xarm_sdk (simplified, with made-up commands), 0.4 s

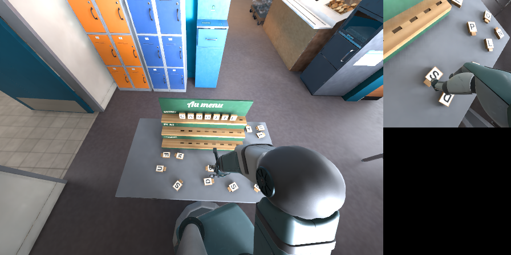R 124 363 57, -56 22 -80, 74 -30 -60, 0, tips 52 47 116, 21 42 63, 4 52 123. Base. Head 70 58. Camera -42 238 828, 19 50 -84, 94 -34 0
arm.set_servo_cartesian([124.2, 362.8, 57.1, -143.2, 0.2, 68.3])
arm.set_gripper_position(0)
arm.move_thumb(52.3, 46.6, 116.3)
arm.move_index(21.1, 42.2, 63.3)
arm.move_middle(3.8, 52.1, 123.0)
base.move(0.0, 0.0, 0.0)
head.move(69.9, 57.6)

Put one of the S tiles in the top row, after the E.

arm.set_servo_cartesian([127.0, 362.8, 56.6, -142.9, 0.3, 68.3])
arm.move_thumb(52.2, 46.8, 116.3)
arm.move_middle(3.8, 51.7, 122.8)
base.move(52.8, 0.0, 0.0)
head.move(69.8, 57.6)
